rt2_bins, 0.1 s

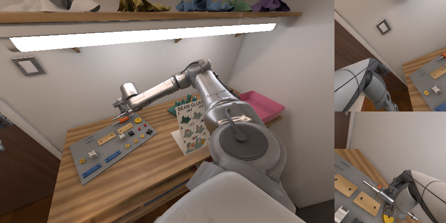R 710 -256 150, 1 0 -100, 100 -1 1, 33, tips 14 25 134, 25 74 135, 7 74 135, -12 75 131. L 635 151 362, 0 0 -100, -100 0 0, 104, tips 9 10 133, 25 -112 135, 6 -113 135, -11 -113 131. Base. Head -44 41. Camera 118 -59 655, 54 -53 -66, -70 -72 0

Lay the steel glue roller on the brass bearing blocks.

0 122 110 131 128 128 128 209 128 128 128 128 128 128 128 128 128 128 128 128 128 128 128 128 128 128 0 128 128 128 128 128 128 128 128 128 128 128 128 128 128 128 128 128
